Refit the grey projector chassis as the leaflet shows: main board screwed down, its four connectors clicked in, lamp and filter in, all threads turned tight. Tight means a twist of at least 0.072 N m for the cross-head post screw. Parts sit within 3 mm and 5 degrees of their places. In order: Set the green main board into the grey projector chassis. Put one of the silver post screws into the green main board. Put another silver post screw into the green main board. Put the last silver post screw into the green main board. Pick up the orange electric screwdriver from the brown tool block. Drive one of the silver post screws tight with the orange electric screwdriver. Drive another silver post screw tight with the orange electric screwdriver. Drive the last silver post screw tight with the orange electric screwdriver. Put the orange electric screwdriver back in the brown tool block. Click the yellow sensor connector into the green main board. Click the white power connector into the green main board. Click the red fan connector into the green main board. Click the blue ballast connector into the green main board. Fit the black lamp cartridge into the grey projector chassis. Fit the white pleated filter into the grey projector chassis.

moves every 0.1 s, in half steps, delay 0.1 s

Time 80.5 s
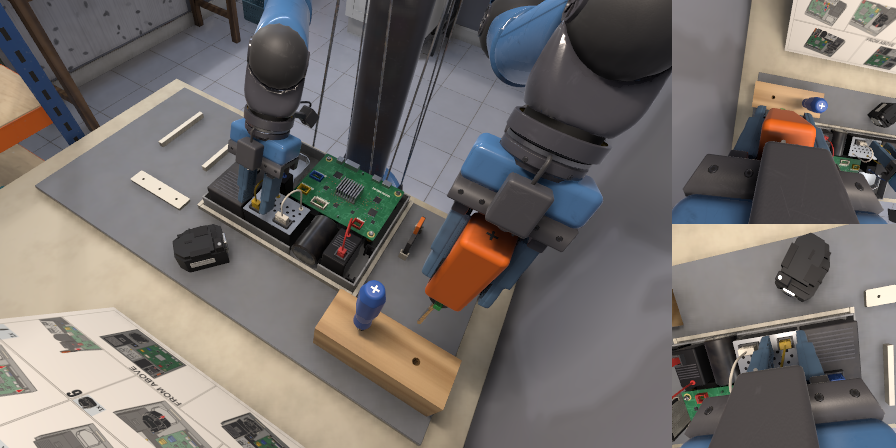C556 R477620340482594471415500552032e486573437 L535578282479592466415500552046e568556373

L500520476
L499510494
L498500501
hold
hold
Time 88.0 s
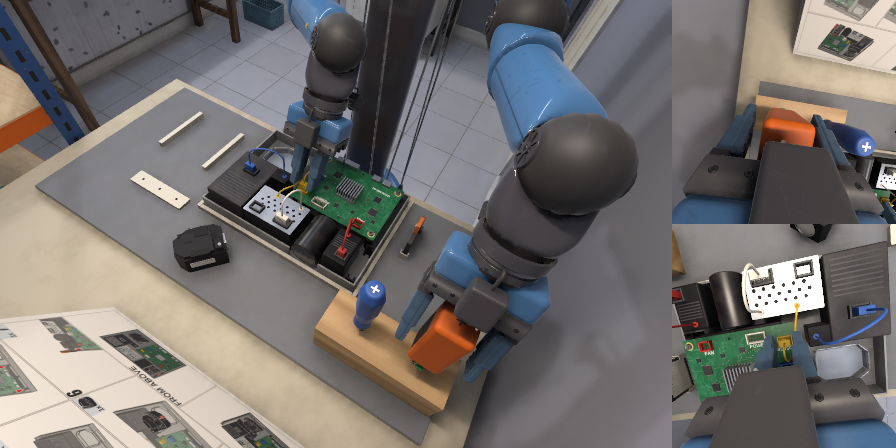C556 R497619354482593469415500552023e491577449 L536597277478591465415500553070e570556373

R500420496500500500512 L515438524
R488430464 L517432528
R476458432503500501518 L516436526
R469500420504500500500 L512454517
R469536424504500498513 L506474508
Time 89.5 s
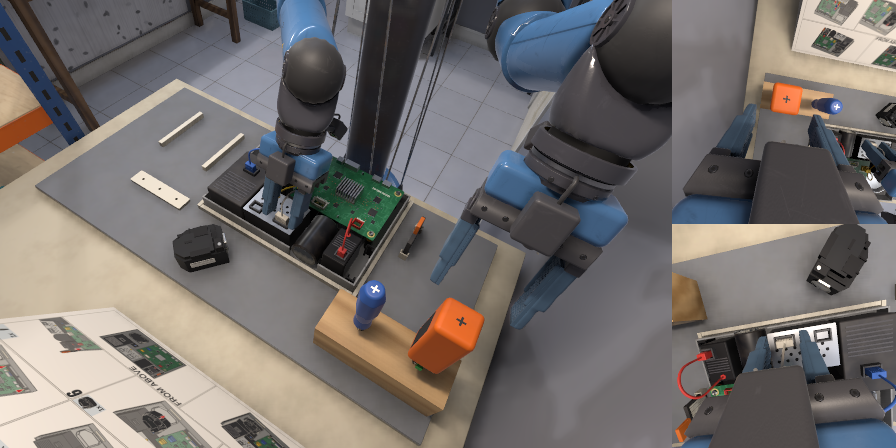C556 R488620333482594471415500552040e490570430 L540579284478591465415500553070e571558375

hold
hold
R500500500500500500460
hold
hold
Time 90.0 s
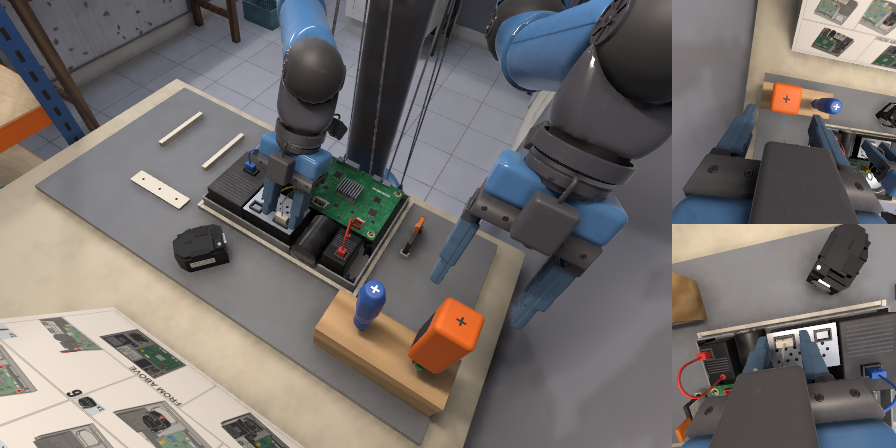C556 R488620334482594471415500552037e490570430 L540578284478591465415500553070e571558375

hold
hold
hold
R500496500
R500486500
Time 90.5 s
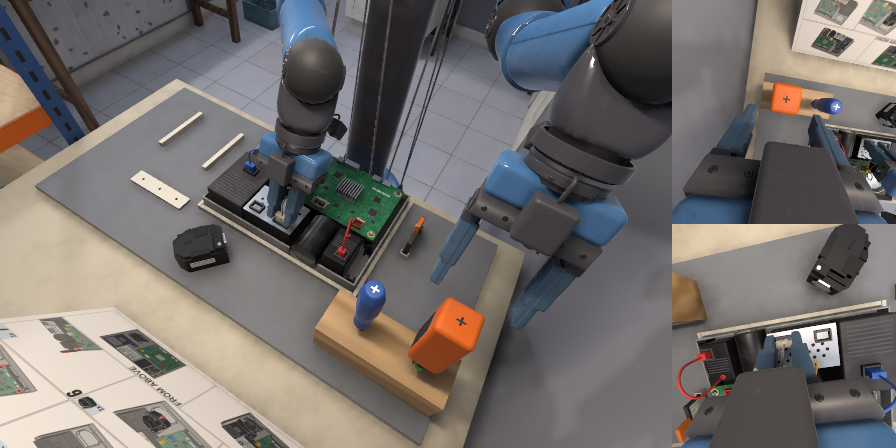C556 R488620334482594471415500552021e490570430 L540578284478591465415500553070e571558375

R506476499
R530478500
R555484500500502500500
R564492511
R562500527
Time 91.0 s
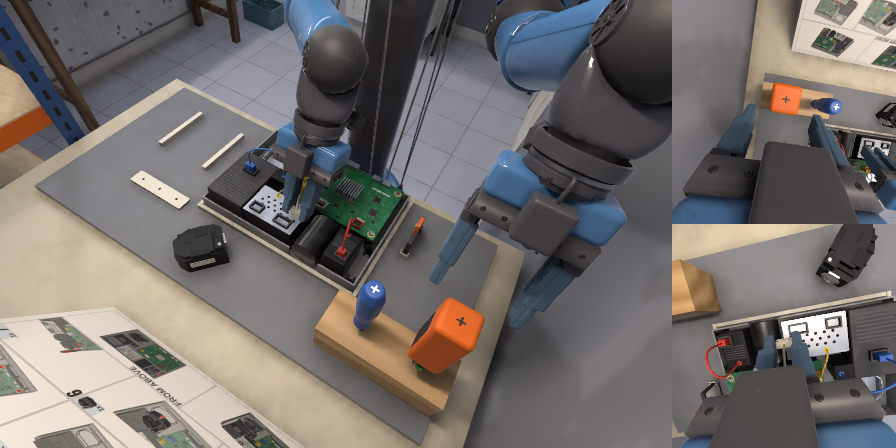C556 R496615334482594471415500553021e493569429 L540578284479591465415500553070e571558375

R544508544
R522512554 L498498501
R503514547
R493512529
R495506513
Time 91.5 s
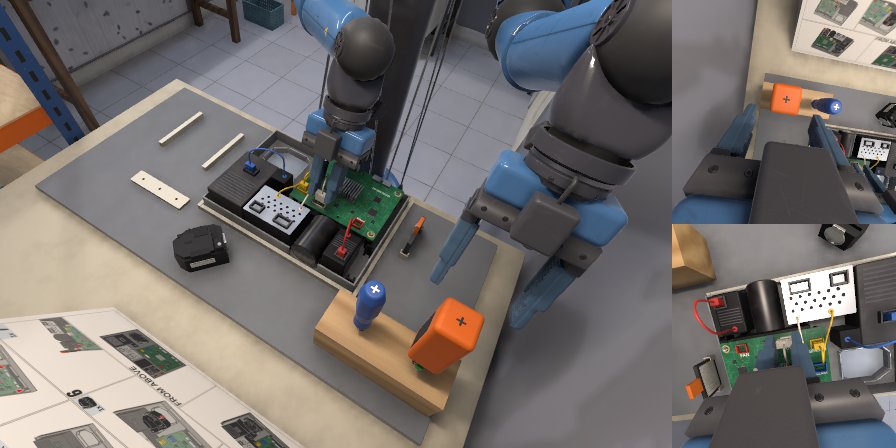C556 R504618345482594471415500553021e494574439 L540578284478591465415500553070e571558375

hold
hold
R501498502
R499500503
R499506503
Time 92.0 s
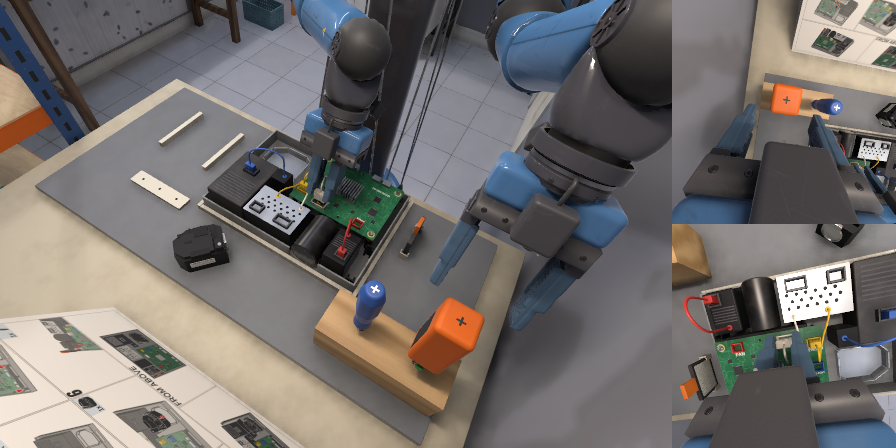C556 R504618346482594471415500553021e494574439 L540578284478591465415500553070e571558375

R501512502
R501514502
R501514502
R501516502
R501518502
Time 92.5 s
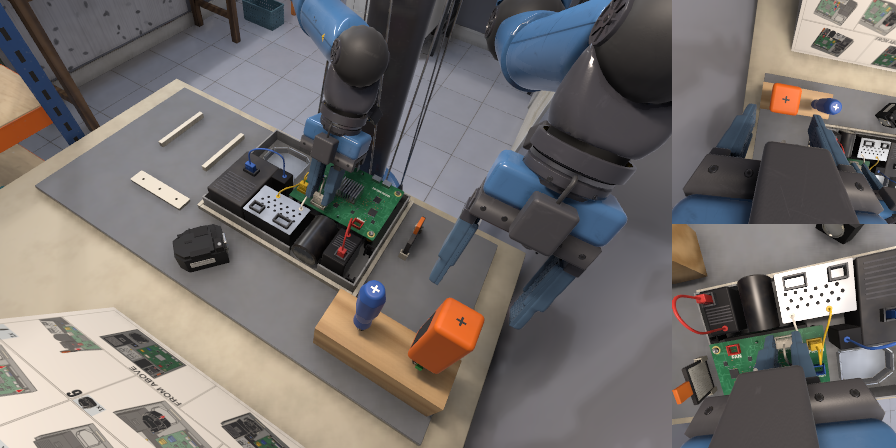C556 R503621346482594471415500553021e494574440 L540578284478591465415500553070e571558375

R501520502502498499500
R501520502
hold
R501510502
R501504502
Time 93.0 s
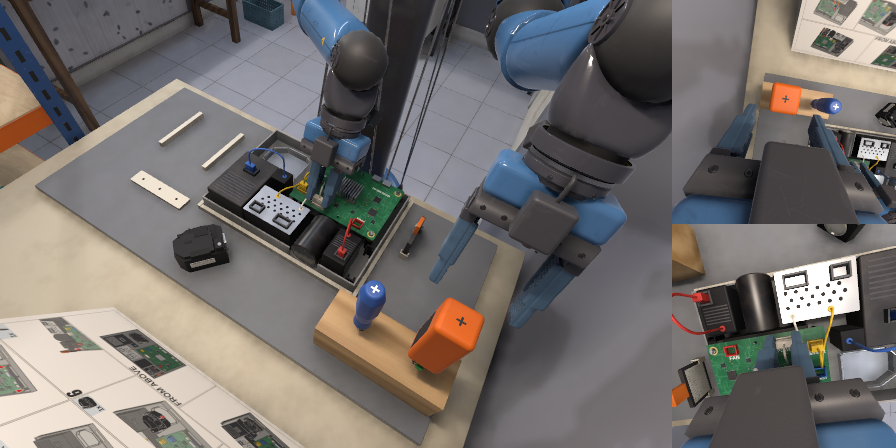C556 R503622346482594470415500552021e494574440 L540578284478591465415500553070e571558375

R501500502
R501498502
hold
hold
R501498502500500500510
R501498502500500500509
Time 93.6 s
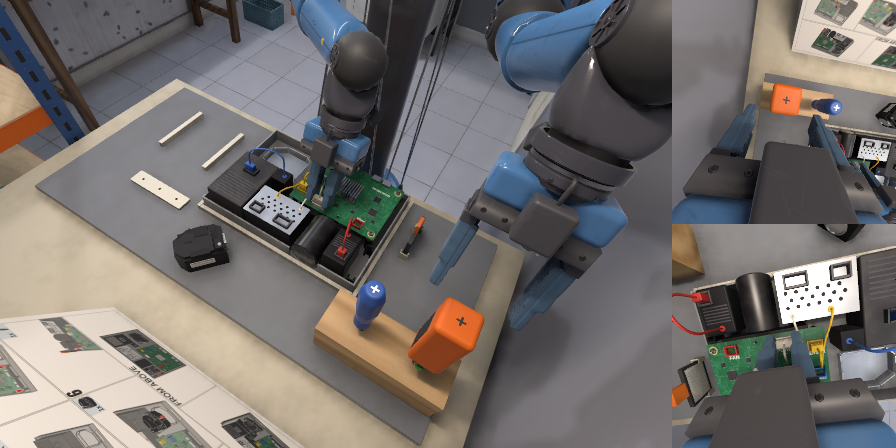C556 R503622346482594471415500552021e494574440 L540578284478591465415500553070e571558375

hold
hold
R501496502
R501484502
R501466502
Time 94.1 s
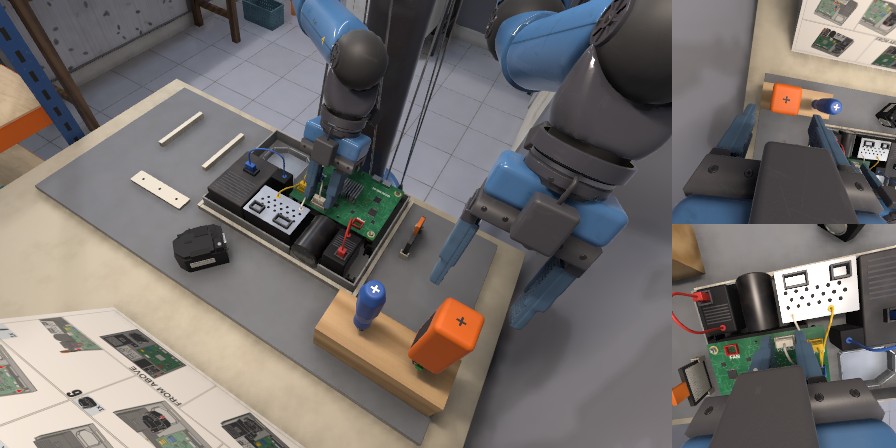C556 R504622346482594471415500552030e494574440 L540578284478591465415500553070e571558375

R503440503
R507424497
R518432472
R532450444
R540470423
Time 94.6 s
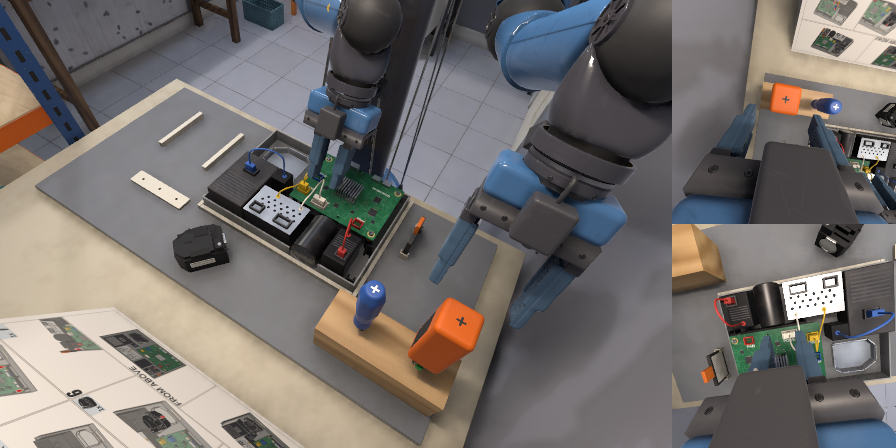C556 R506607344482594471415500552030e496572435 L540578284478591465415500553070e571558375

R541492414
R530522419
R514546433
R498560455
R489562474
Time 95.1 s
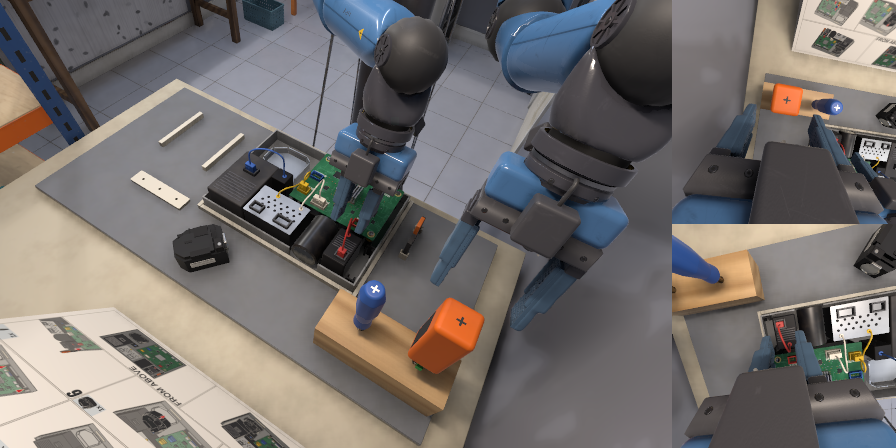C556 R514608322482594472415499552030e502559416 L540579283478591465415500553070e571558375

R491550489
R495532498
R498516501
hold
R500500500
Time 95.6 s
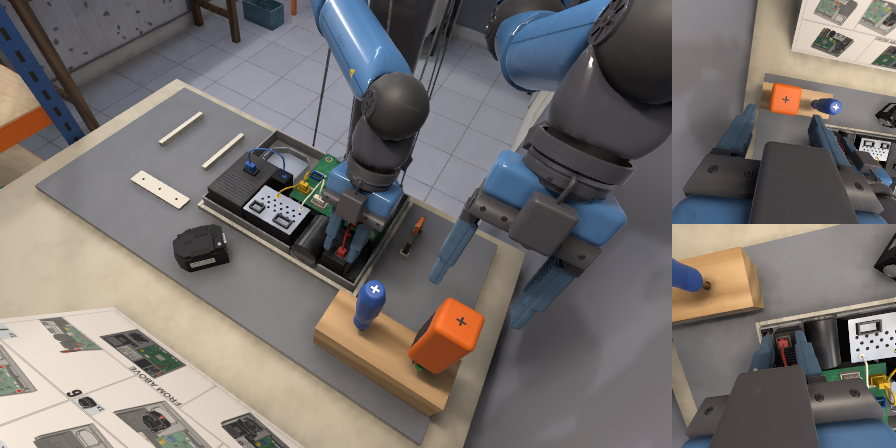C556 R512620319482594471415500552030e502556412 L540578284478591465415500553070e571558375

hold
hold
hold
hold
hold
R500498500500500500470
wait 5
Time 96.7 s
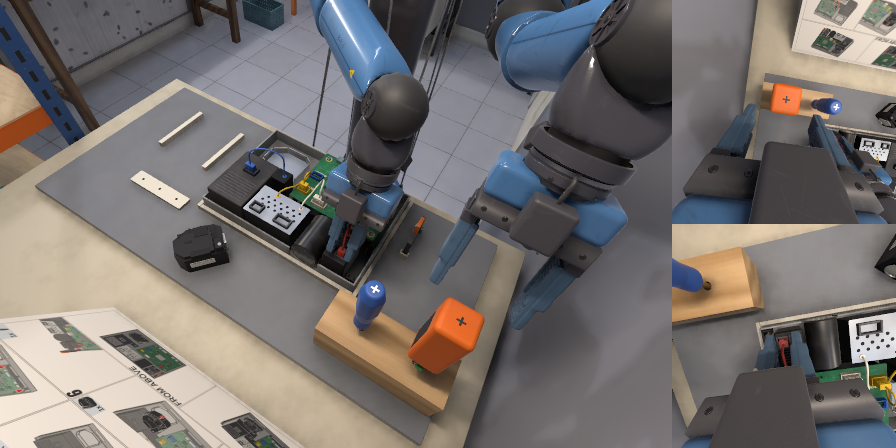C556 R512620319482594471415500552011e502556412 L540578284478591465415500553070e571558375

R498498501
R498486501
R504476505
R525480513
R545490524
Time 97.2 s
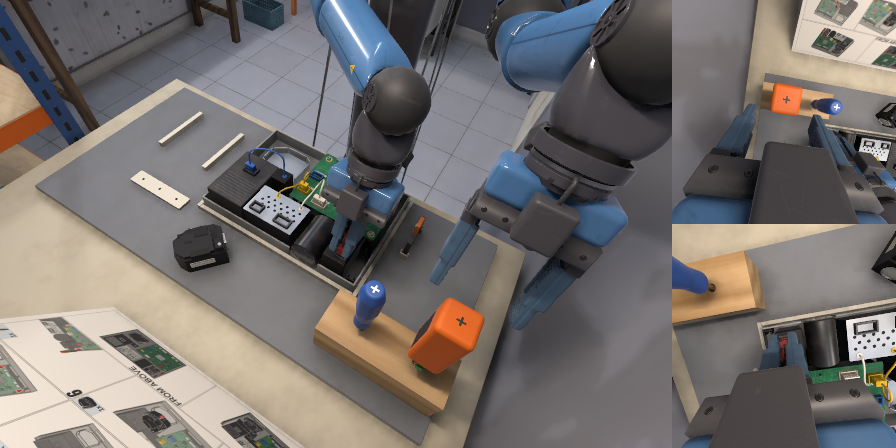C556 R513616319482594471415500552011e503557414 L540578284478591465415500553070e571558375

R547498538
R535504550
R515508554
R499510551
R488510538
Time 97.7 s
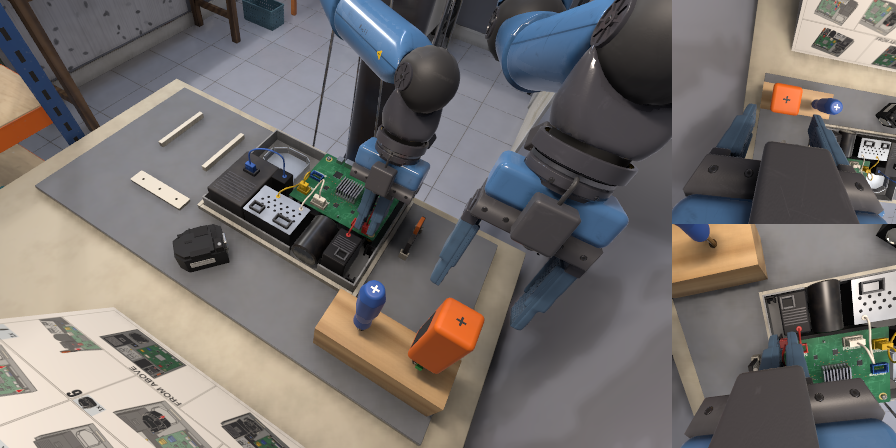C556 R522617330482594471415500552011e504563422 L540578284478591466415500553070e571558375

R487508525
R492504512
R498500505
hold
hold
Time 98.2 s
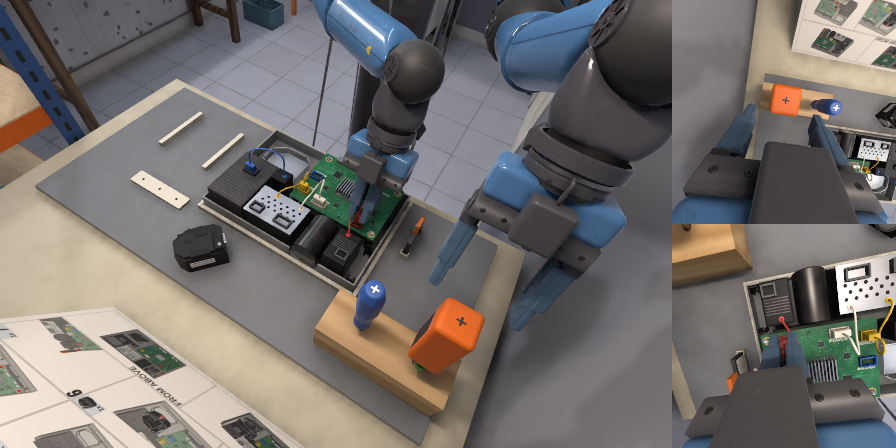C556 R520618335482594471415500552011e502567427 L540579283478591466415500553070e571558375

R500504504
R500512504
R500514504
R500514504
R501516502
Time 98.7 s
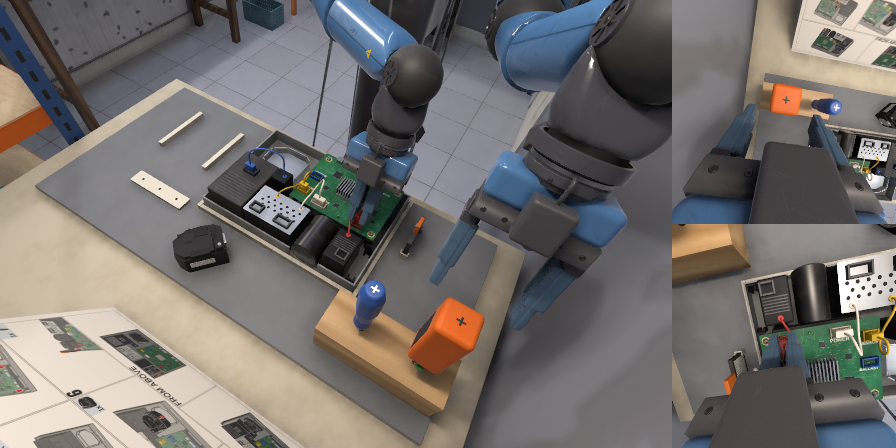C556 R520620336482594471415500552011e502567428 L540578284478591465415500553070e571558375

R501518502
R501520502
R499522503
hold
hold
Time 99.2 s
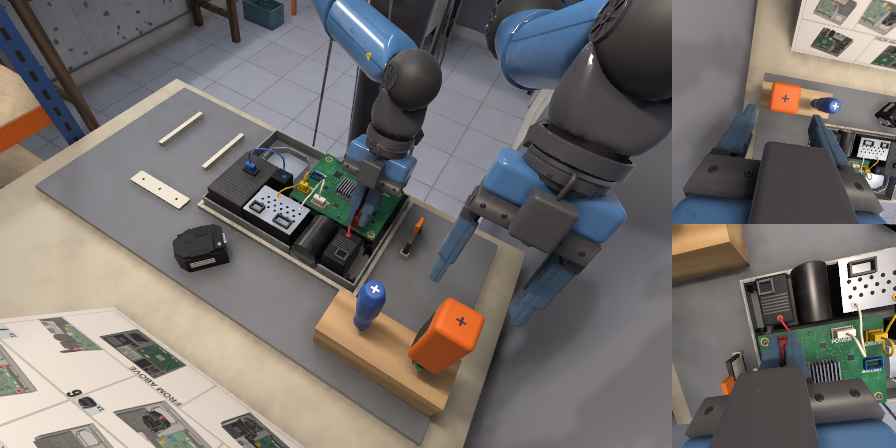C556 R520622336482594470415500552011e502567428 L540578284478591465415500553070e571558375

R499506503
R499500503
hold
hold
hold
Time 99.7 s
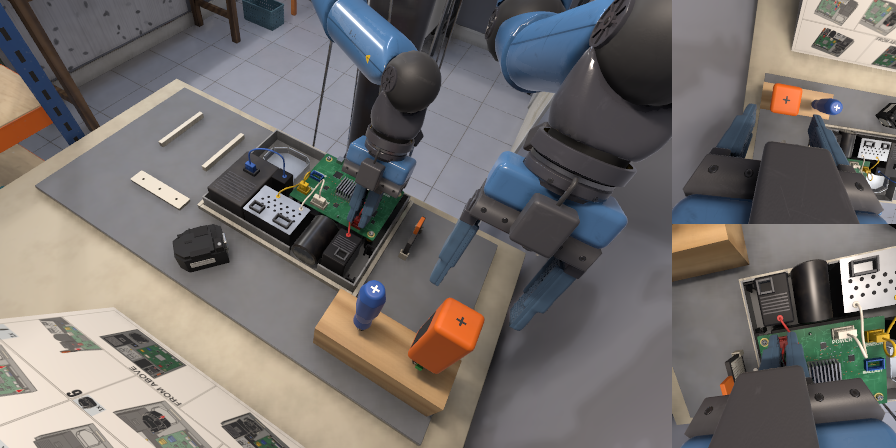C556 R520622336482594471415500552011e502567428 L540579283478591466415500553070e571558375

R501500502500502500510
R501500502500502500509
hold
hold
R500498504
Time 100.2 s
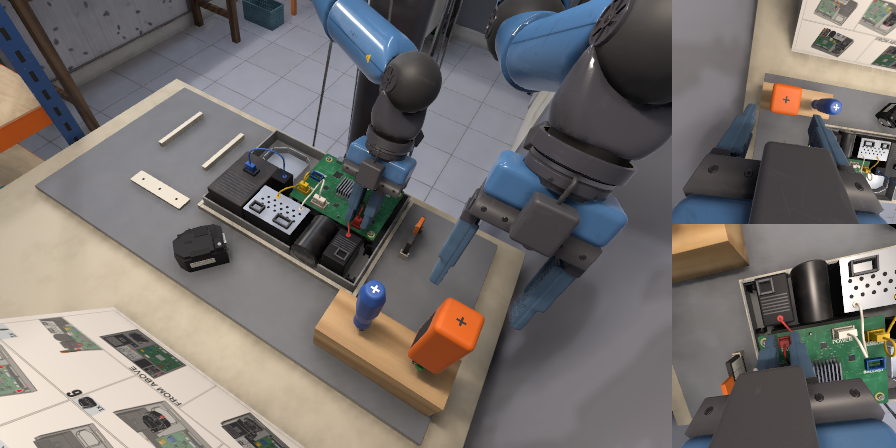C556 R520622335482594470415500553020e502567428 L540578284478591465415500553070e571558375

R500482504
R501464506
R501438506502498499500
R496420511502492499500
R468432521500472500500
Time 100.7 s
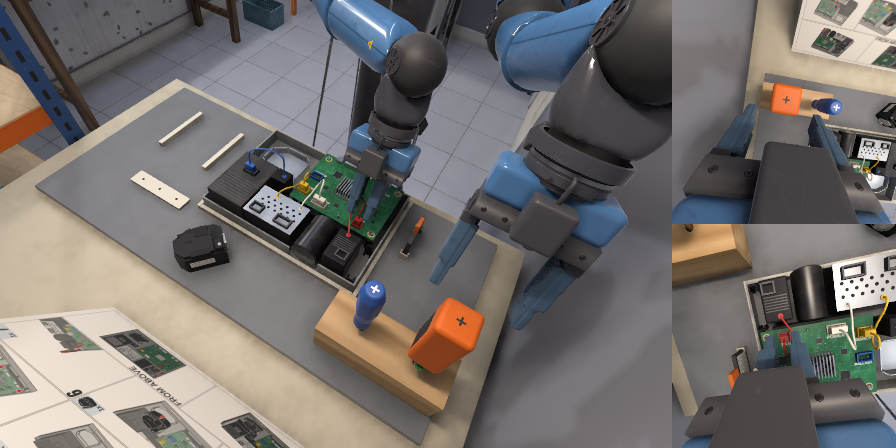C556 R520614336483594471415500552020e502567428 L540578284478591465415500553070e571558375

R438458532500448500503
R421478539500434500500
R416490542500430500505
R416498542501428502500
R416498542499428503500
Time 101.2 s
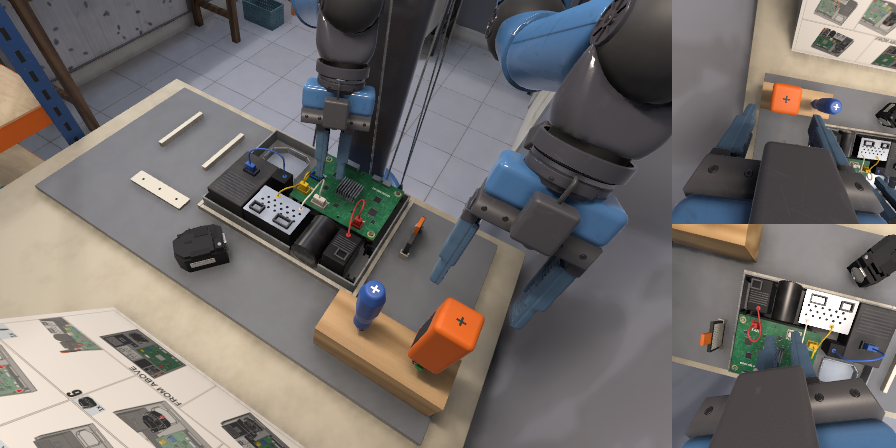C556 R502603346501594466400501500025e489575442 L540578284478591465415500553070e571558375

R418498543500428500500
R418496543500428500503
R415496544501428502500
R417502545501430502500
R433520536500436500500
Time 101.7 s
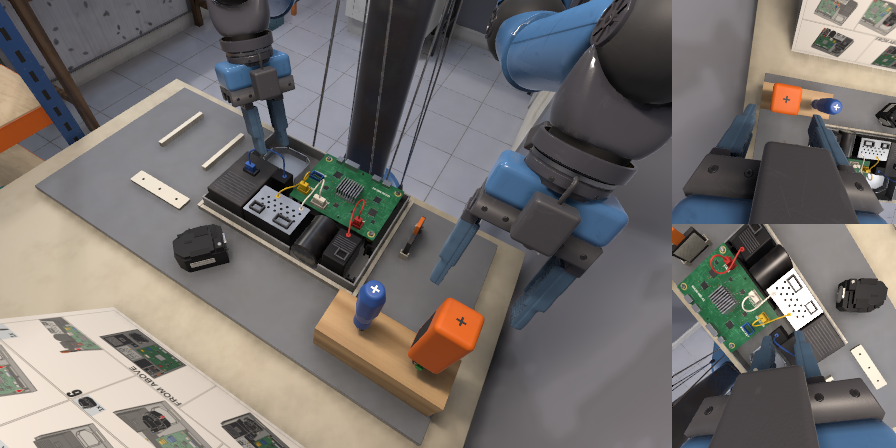C556 R481602357520594472419500441028e481577447 L540578284478591465415500553070e571558375

R454542525500446500500
R487560506501470502500
R512568493501490502500
R516554491
R507534497
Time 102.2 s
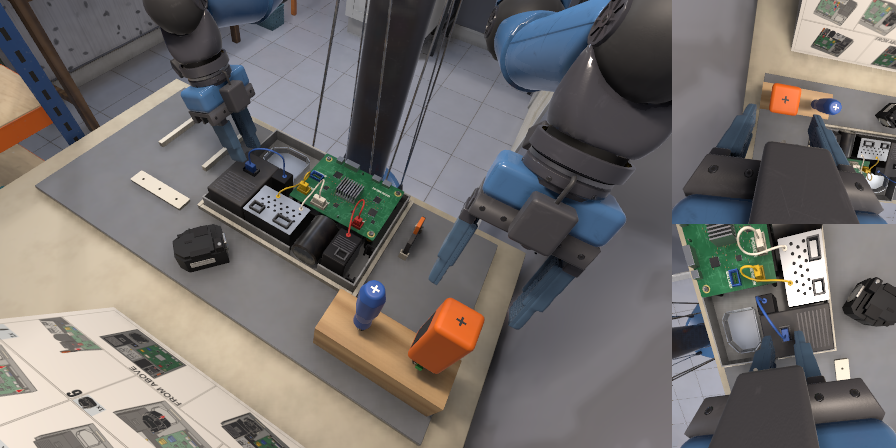C556 R472615362530594482448501415028e478576447 L540578284479591465415500553070e571558375

R503516501
hold
R500500500
hold
hold
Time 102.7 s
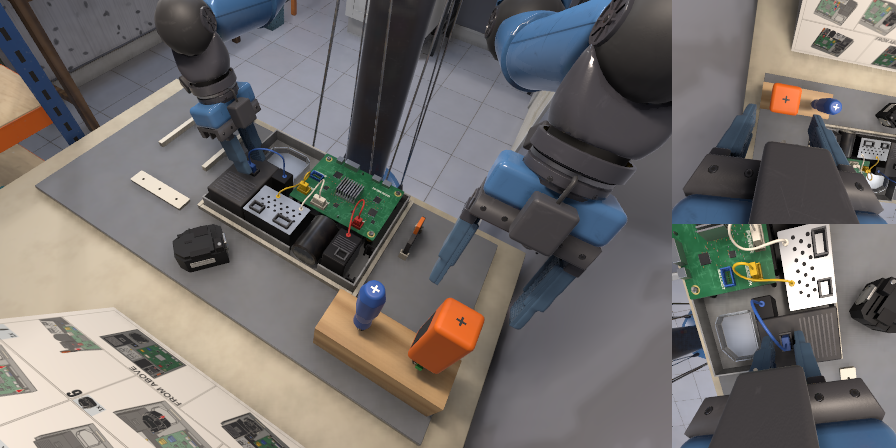C556 R473620362529594482448500415028e478577448 L540578284478591465415500553070e571558375

hold
hold
hold
R500498500
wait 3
R500500500
R499502498500500500472
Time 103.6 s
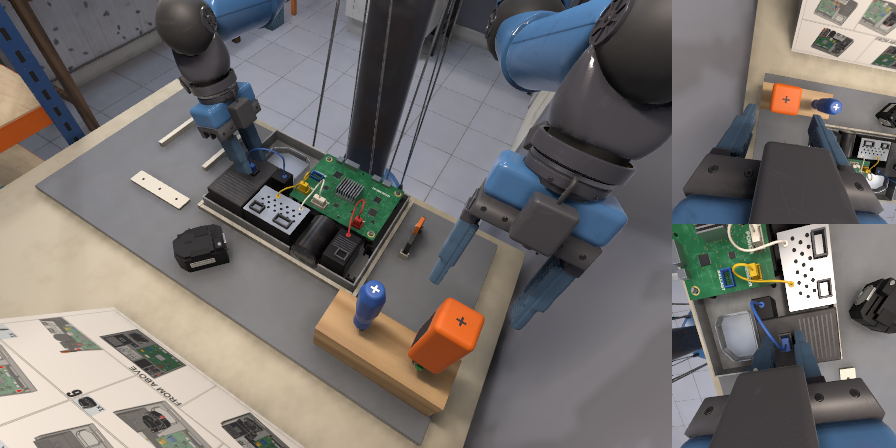C556 R473620361529594482448500415028e478577448 L540578284478591465415500553070e571558375

hold
hold
hold
hold
hold
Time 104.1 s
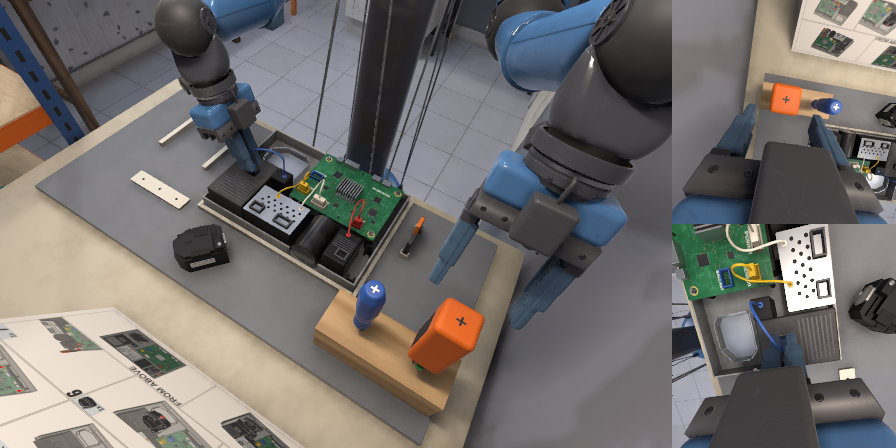C556 R473620361529594482448500415008e478576447 L540578284478591465415500553070e571558375

R501498502
R501486502
R503476503
R524480514
R548488525
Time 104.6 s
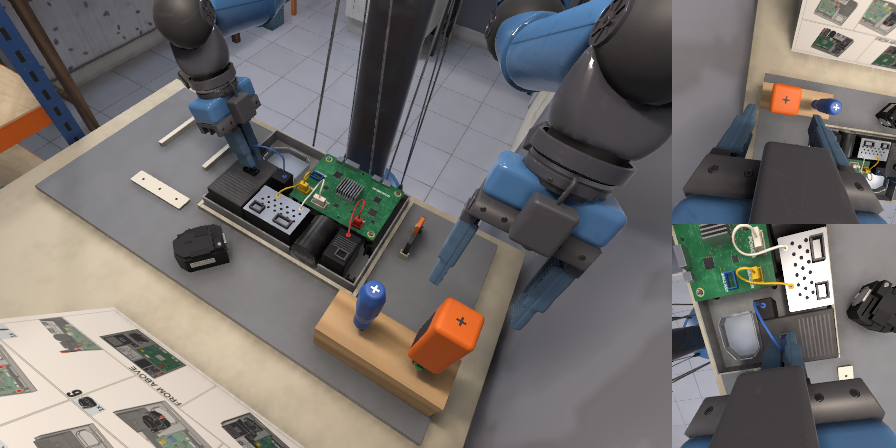C556 R475616362529594482448500415008e479577448 L540579284478591466415500553070e571558375

R564492526498500501500
R568496520
R567502508
R564506496
R560510487
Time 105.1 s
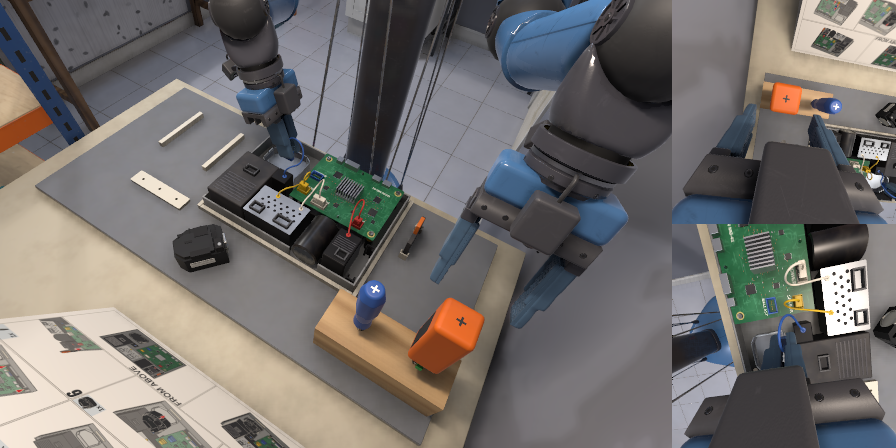C556 R492616366528594481448499415008e483578454 L540578284478591465415500553070e571558375

R551510482
R540508482
R529506487
R515502494
hold
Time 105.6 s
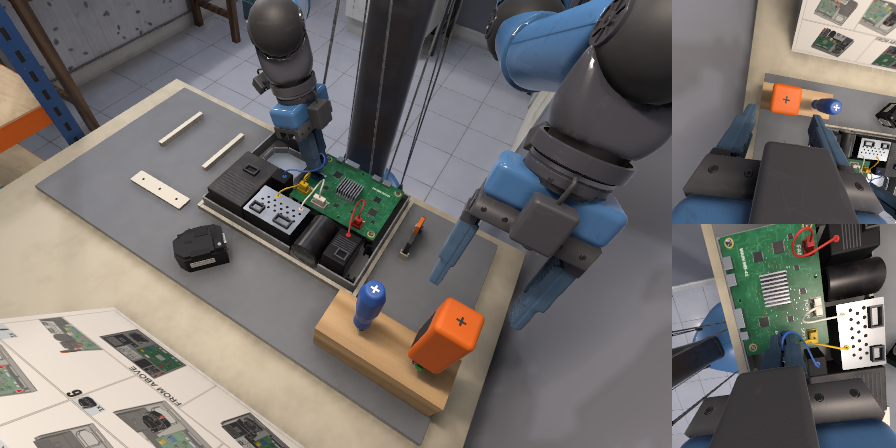C556 R503618362529594482448499415008e486578451 L540578284478591465415500553070e571558375

R500500500
hold
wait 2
R500506500
R498512501
R498514501
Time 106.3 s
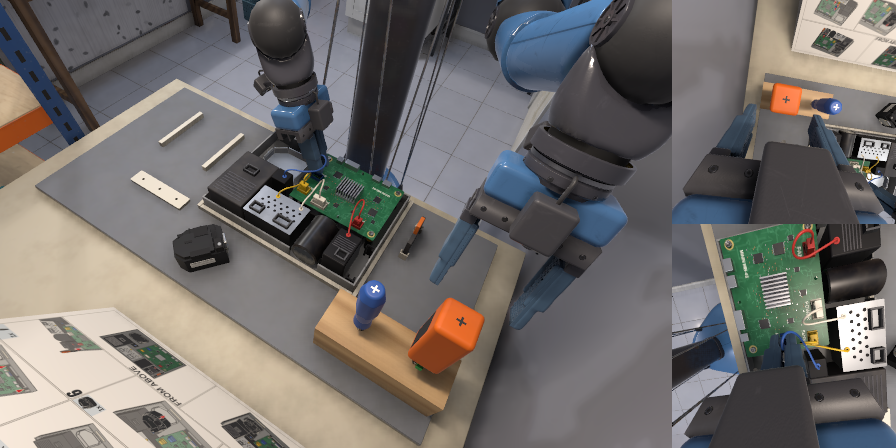C556 R503619362529594482448500415008e486578451 L540578284478591465415500553070e571558375

R500514500
R501516502
R501518502
R500520500
R500520500
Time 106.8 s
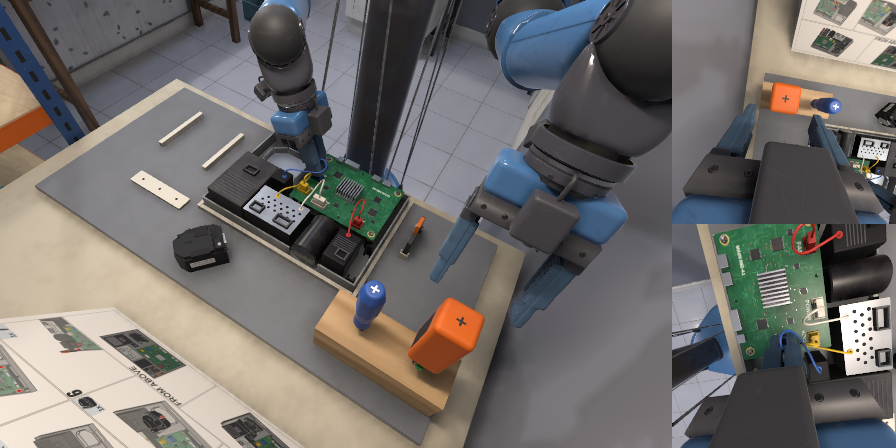C556 R503622362529594481448499415008e486578452 L540578284478591465415500553070e571558375

hold
hold
R501506502
R501500502
hold
